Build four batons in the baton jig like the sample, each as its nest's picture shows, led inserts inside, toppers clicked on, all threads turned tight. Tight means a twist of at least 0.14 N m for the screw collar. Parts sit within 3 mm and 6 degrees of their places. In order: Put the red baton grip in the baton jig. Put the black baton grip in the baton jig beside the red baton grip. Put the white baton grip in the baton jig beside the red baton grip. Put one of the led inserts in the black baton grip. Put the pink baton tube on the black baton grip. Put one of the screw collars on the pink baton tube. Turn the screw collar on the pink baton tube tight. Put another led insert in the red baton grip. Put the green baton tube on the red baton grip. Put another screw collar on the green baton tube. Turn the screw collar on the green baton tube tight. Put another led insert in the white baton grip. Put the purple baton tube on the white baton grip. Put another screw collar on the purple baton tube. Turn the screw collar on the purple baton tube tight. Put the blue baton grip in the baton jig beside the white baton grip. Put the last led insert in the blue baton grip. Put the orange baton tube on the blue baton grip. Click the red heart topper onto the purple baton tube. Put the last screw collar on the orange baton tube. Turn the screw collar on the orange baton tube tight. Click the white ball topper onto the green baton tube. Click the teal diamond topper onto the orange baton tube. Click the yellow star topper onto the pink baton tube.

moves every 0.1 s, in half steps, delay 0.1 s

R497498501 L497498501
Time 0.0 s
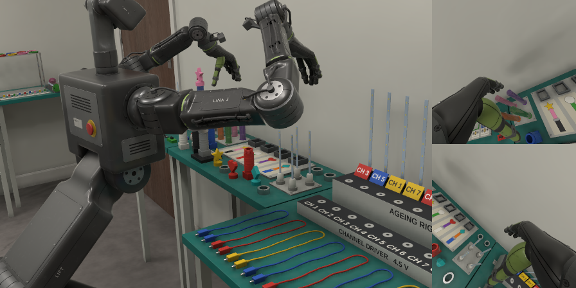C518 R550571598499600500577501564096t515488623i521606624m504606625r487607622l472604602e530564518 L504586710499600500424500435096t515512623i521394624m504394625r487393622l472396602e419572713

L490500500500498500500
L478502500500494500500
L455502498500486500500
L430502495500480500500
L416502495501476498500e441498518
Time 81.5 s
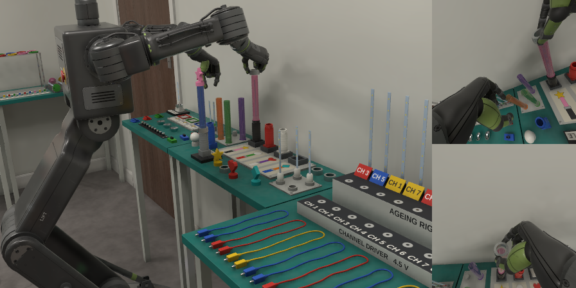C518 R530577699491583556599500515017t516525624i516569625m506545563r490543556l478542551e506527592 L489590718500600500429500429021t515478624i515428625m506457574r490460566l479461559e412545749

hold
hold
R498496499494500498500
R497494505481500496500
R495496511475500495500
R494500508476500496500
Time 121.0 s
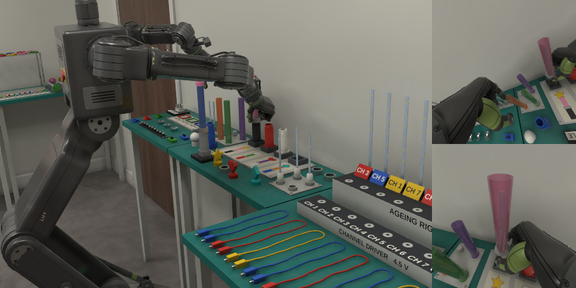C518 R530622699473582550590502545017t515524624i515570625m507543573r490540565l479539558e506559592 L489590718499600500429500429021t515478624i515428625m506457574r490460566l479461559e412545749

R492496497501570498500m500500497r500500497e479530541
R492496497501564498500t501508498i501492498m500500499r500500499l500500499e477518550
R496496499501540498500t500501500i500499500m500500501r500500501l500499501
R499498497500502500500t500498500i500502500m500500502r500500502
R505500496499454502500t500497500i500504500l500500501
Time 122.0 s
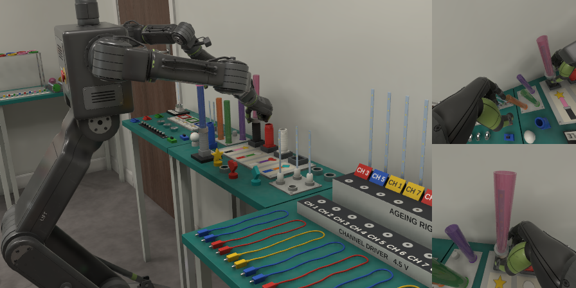C518 R529623699481582554595502531022t514521624i515573625m507543571r490540563l478539557e506561592 L489590718499600500429500429021t515478624i515428625m506457574r490460566l479461559e412545749

R503494499501472498500t501503500i500497500
Rt500507499i500493499m500501500r500501500l501500500
R496498495500510500500t500501500i500497500m500500501r500501500l501500500
R493498495500530500500t501506499i501492499m500500499r500500499l500500499e497528491
R492498494500546500500t501512498i501488497m500500497r500500497l500500497
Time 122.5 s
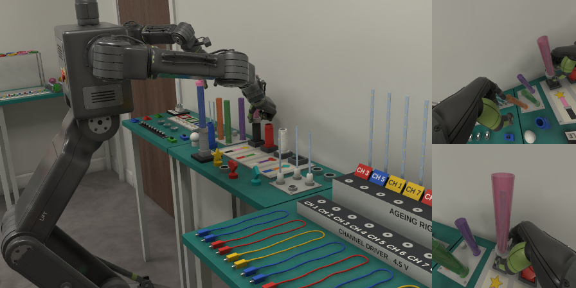C518 R530622699469582548585501553019t515523624i515570625m507544573r490540565l479539559e506557593 L489590718499600500429500429021t515478624i515428625m506457574r490460566l479461559e412545749

R493498495500558500500t501514497i501487496m500500497
R494496498501566498500t501515497i501486496m500500497r500500497
R491496499501572498500t502513497i502488497m500500498r500500498l501500498e475528551
R494496498500556500500t501506499i501494499m500500499r500500499l500500499
R497496498500526500500t500499500i500501500m500500501r500500501l500500501
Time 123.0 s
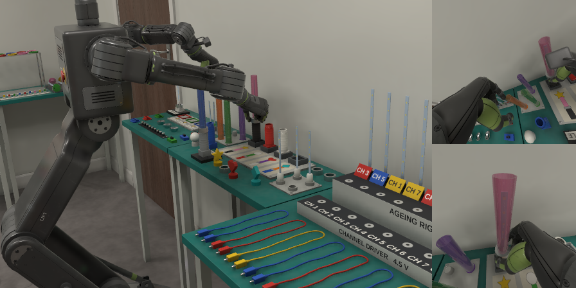C518 R529622699500582557600501499017t514524624i515569625m507543569r490540562l479539556e502567597 L489590718499600500429500429021t515478624i515428625m506457574r490460566l479461559e412545749

R502498497500482500500t500497500i500503500m500500502
R505500496500440500500t500496500i500503500e522480457
R508500496500428500500
R504496498500440500500r500500501
R500496500500452500500i500501500m500500502r500500502l500500502
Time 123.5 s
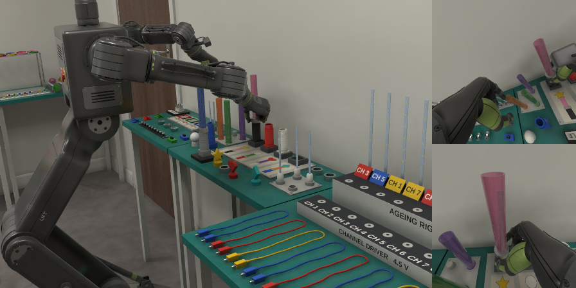C518 R529622699491582556599501515022t514521624i515572625m507543571r490540563l478539557e504565593 L489590718500600500429500429021t515478624i515428625m506457574r490460566l479461559e412545749

R502496501500456500500t501502500i500499500m499500503r500500503l500500503
R503496499502464501500
R501494498503478499500t501507499i500494499m500501500r500501500l501500500
R498496496501500498500t500502500i500499500m500500501r500500501l501500500
R496498495500520500500t500506499i500494499m500500499r500500499l500500499
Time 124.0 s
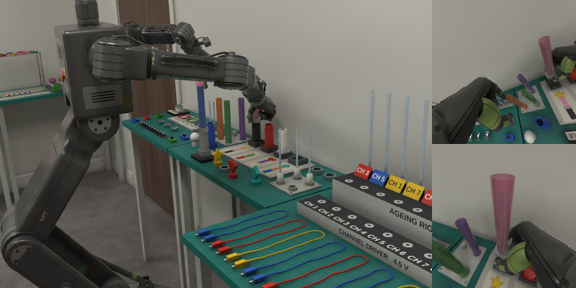C518 R530622700468582548584501554020t515522624i515571625m506543573r490540565l479539559e506558592 L489590718500600500429500429021t515478624i515428625m506457574r490460566l479461559e412545749

R493500495499538502500t501511498i501489498m500500497r500500497l500500497
R493500495500552500500t501513497i501487497m500500497e491532506
R493498495501562498500i502486497m500500497r500500497e486530520
R492496497501570498500t502512498m500500497r500500497l501501498e479532541
R491496499500566500500t501508498i501491498m500500498r500500499e475524551
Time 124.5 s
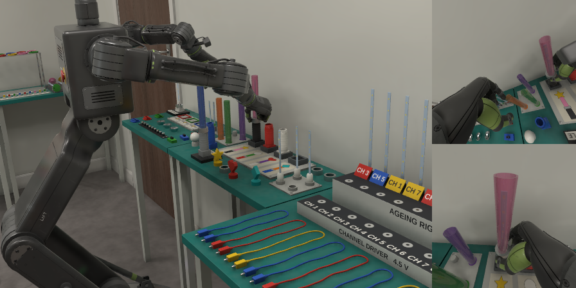C518 R529622699488582556598501519017t515525624i515570625m506543570r490540562l479539556e505564593 L489590718500600500429500429021t515478624i515428625m506457574r490460566l479461559e412545749

R494496498500542500500t501502500i500498500m500500501r500500501l500500501
R497496498500518500500t500499500i499502500m500500502
R499498497t501498500i500503500m500500502
hold
Ri500501500
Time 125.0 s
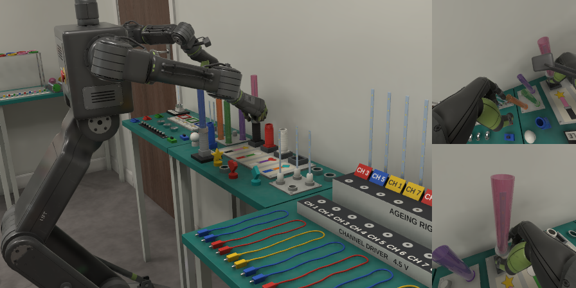C518 R529622699507582557599501486020t514523624i515572625m506543570r490540562l479540556e501567600 L489590718500600500429500429021t515478624i515428625m506457574r490460566l479461559e412545749

hold
Rt500499500m500500501r500500501l500500501
Rt500498500i500501500m500500502r500500502l500500502
Rm500500503
Rr500500502
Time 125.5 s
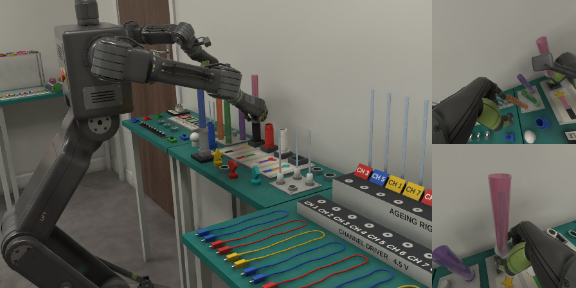C518 R529622699507582557599501486022t515521624i515573625m506543572r490540563l478540557e501567600 L489590718500600500429500429021t515478624i515428625m506457574r490460566l479461559e412545749

Rt500499500l500500501
hold
Ri499501500r500500501
hold
hold
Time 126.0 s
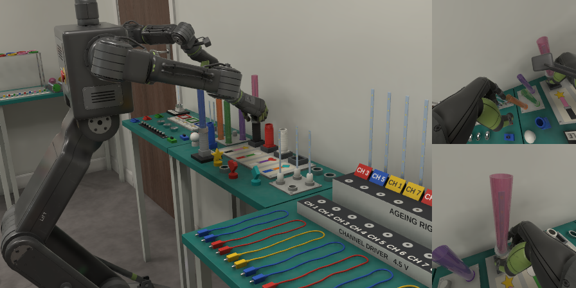C518 R529622699507582557599501486024t515520624i515574625m506543574r490540565l478540559e501567600 L489590718500600500429500429021t515478624i515428625m506457574r490460566l479461559e412545749

R502498497500462500500
R507498497500428500500e528476446
R509496494500430500500
R505496496500446500500
R503496499502454501500
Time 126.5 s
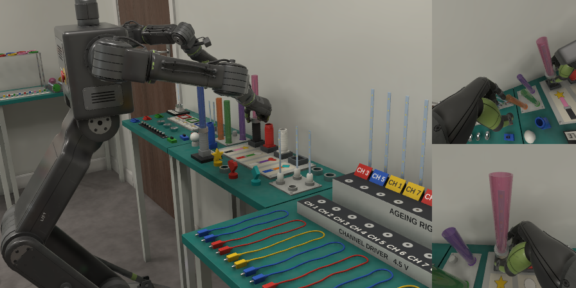C518 R529622699483582554596502528024t515520624i515575625m506543574r490540566l478540559e505564592 L489590718499600500429500429021t515478624i515428625m506457574r490460566l479461559e412545749

R502496501502456501500t500503501i500496500
R503494499501468498500t500504501i500495500
R501494498501484498500t500504500i500495500
R498498496500504500500t500503499
R493500495500522500500t501508498i501492498m500500499r500500498l501500499e499506502
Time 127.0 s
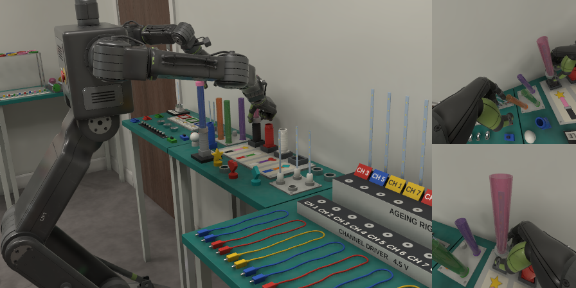C518 R530622699469582548585501553019t515523625i515571626m506543574r490540566l478540559e506558592 L489590718500600500429500429021t515478624i515428625m506457574r490460566l479461559e412545749

R492500494500540500500t501513497i502487497m500500497r500500497l501500497e497520498
R493498495500556500500t502513497i502486496m500500497e491534506
R492496497501566498500t502513497m500500497r500500497l501500498e484538523
R492496497501570498500m500500497r500500497l500500498e478532543
R494496498501562498500t501507499i501493499m500500499r500500499l500500499e475522546
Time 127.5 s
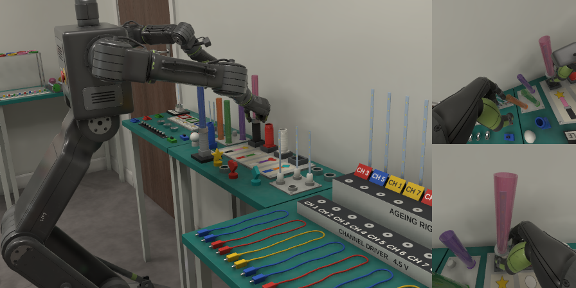C518 R529622699494582557600501510017t515524624i515569625m506543570r491540562l479540556e505564594 L489590718500600500429500429021t515478624i515428625m506457574r490460566l479461559e412545749

R496496499500536500500t500501500i500499500m500500501r500500501l500500501
R499498497500498500500t500498500i500502500m500500502r500500502
R505500496500452500500t500497500i500503500
R508498496500430500500e525472454
R505496496500436500500i500501500
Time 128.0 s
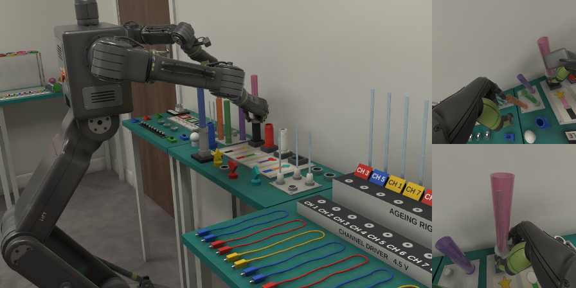C518 R529622699493582556599501510021t514522624i515572625m506543571r491540563l479540557e503566596 L489590718499600500429500429021t515478624i515428625m506457574r490460566l479461559e412545749

R503496499500448500500
R500498500500454500500m500500501r500500501l500500501
R500496500502462501500t501504500i500496500m500500504r499500503l500499503
R503494499502474501500
Rt501500500i500499500
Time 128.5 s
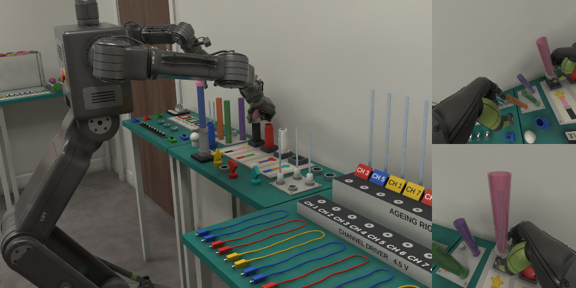C518 R529622699471582549587501549021t514522624i515572625m506543572r490540564l479539558e506557592 L489590718500600500429500429021t515478624i515428625m506457574r490460566l479461559e412545749

R495498497500510500500t500504499i500496499m500500499e498512496
R492498494500532500500t500510498i501491498m500500497r500500497l500501498e497534491
R492498494500550500500t501514497i502487497l501500497
R493496495501560498500m500500497r500500497l501501497
R494496498501566498500i501487497m500500497r500500497l501501497
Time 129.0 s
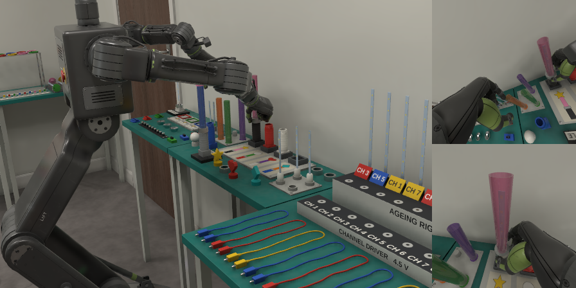C518 R529622699482582554596502529017t514525624i516570625m506543572r490540563l479539557e506562591 L489590718499600500429500429021t515478624i515428625m506457574r490460566l479461559e412545749

R493496500501570498500t502511498i501489497l500500498e475524551
R494496498500552500500t501504499i500495499m500500501r501500500l500499500
R497496498500524500500t500499500i500501500m500500502r500500502l500500502
R502500497500478500500t500498500i500503500l500500502
R507500497498436499500
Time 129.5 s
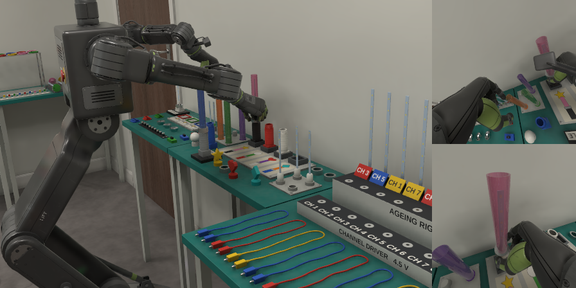C518 R529622700505582557599501490019t514523624i516571625m506543571r490540563l479539556e501568599 L489590718500600500429500429021t515478624i515428625m506457574r490460566l479461559e412545749

R508498496500430500500t500499500e524470458
R505496496500442500500
R501496498500452500500
R500496500500454500500t501501500i499499500m500500503r500500503l501500503
R503496499502466501500t501503500i499497500
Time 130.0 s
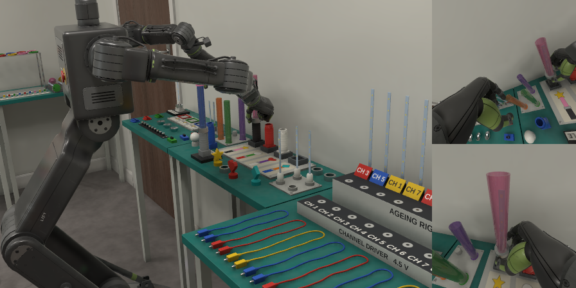C518 R529622699474582551590502543021t514522624i516573625m506543571r490540563l478539557e506561591 L489590718500600500429500429021t515478624i515428625m506457574r490460566l479461559e412545749

R503494499503482499500
R498498496500502500500t501499500i500499500
R493498495500520500500t501504499i501496499r500501499l500500499
R492498494500540500500t501510498i502490498m500500497r500500497l500500497
R493498495500554500500t501514497i502487497
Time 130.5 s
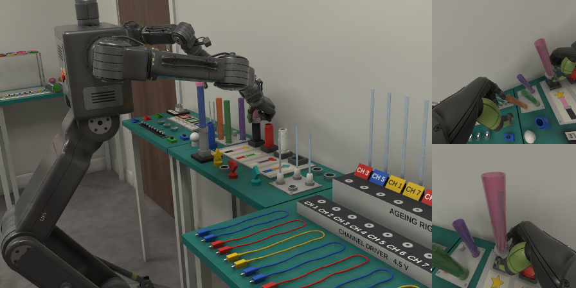C518 R529622699474582551590501544018t515524624i515571625m506543574r490540565l479539559e506559592 L489590718499600500429500429021t515478624i515428625m506457574r490460566l479461559e412545749

R495496497501564498500t501512498m500500497r500500497l501500497e485530521
R493496500501570498500t502512498m500500497r500500497
R493496500501564498500t501507499i500493499m500500499r500500499l500500499
R494496498500540500500t500501500i500499500m500500501r500500501l500500501
R499496497500502500500t500498500i500502500m500500502r500500502
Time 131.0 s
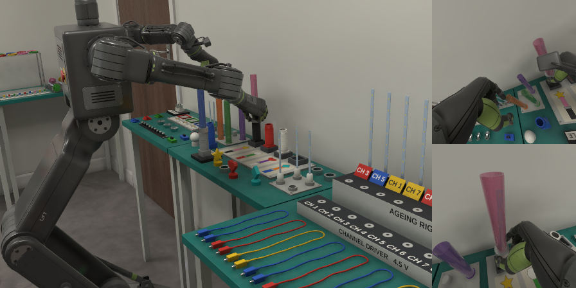C518 R529622700503582557600501493017t514525624i516570625m507543569r490540562l479539556e502567598 L489590718500600500429500429021t515478624i515428625m506457574r490460566l479461559e412545749

R505500496500454500500l500500501e518484467
R508500496500430500500
R505496496500436500500
R501498498500448500500
R500498500500454500500
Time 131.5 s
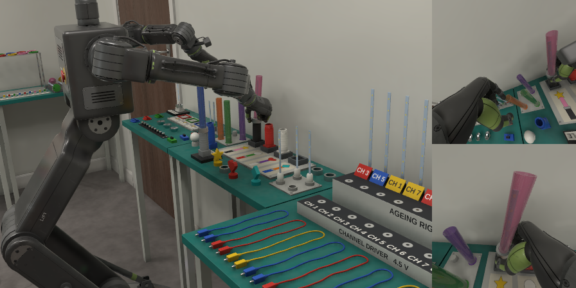C518 R529622699481582554595501531020t514523624i516572625m507543571r490540563l479539557e505564592 L489590718499600500429500429021t515478624i515428625m506457574r490460566l479461559e412545749

R503496499500460500500t501502500i499497500m500500503r500500503l500500503
R503494499502472501500
Rt500499500i499497500
R495498497500510500500t500503500i500498500r500501500l501500500
R492498494498528499500t500509499i501493499m500500498r500501498l501500498
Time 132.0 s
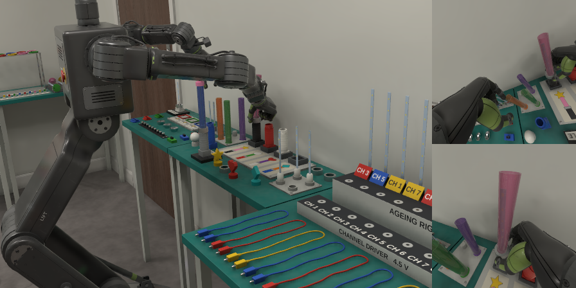C518 R530622700469582548585501552020t515523624i515571625m507543574r490540566l478539560e506558593 L489590718499600500429500429021t515478624i515428625m506457574r490460566l479461559e412545749

R492498494500546500500t501515497i502488497m500500497r500500497
R493496495501558498500i502487497m500500497r500500497l501500497e490532508
R494496498501566498500t502514497i502485497m500500497r500500497e483530532
R493496500501572498500t502512497i501487497m500500497l500500498
R494496498501556498500t501505499i501494499m500500499r499500500l500501500
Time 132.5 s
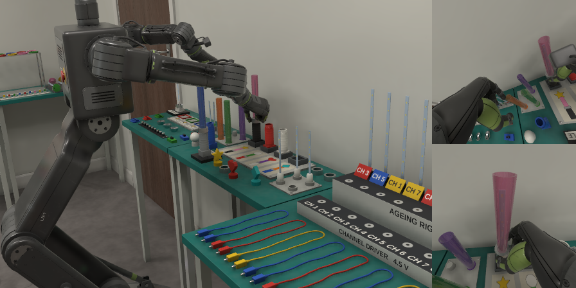C518 R529622699496582557600501506016t514526624i516570625m507543570r491540562l480539556e504564594 L489590718499600500429500429021t515478624i515428625m506457574r490460566l479461559e412545749

R497496498500528500500t500499500i500501500m500500502r500500502l500500502
R499498497500510500500t500498500i500503500l500500502
Rt500497500i500503500
hold
Ri500500499
